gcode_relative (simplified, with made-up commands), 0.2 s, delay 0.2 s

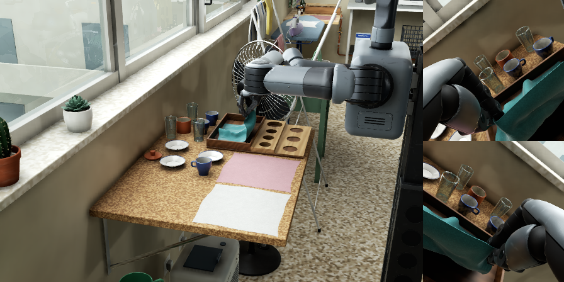R 501 -346 138, 17 8 -98, 98 5 18, 0, tips 13 46 123, 24 49 125, 6 55 125, -13 48 121. L 497 -186 140, 18 -8 -98, -98 5 -19, 0, tips 7 -48 120, 23 -38 120, 6 -58 128, -13 -47 121. Base. Camera 91 1618 794, 27 -88 -39, -96 -29 0

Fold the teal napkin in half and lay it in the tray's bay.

T1 G91 G1 X-11.1 Y0.5 Z-9.4 A0.3 B-1.1 C0.0 S0.0
T2 G91 G1 X-12.2 Y-0.3 Z-10.1 A-0.2 B-1.2 C0.0 S0.0
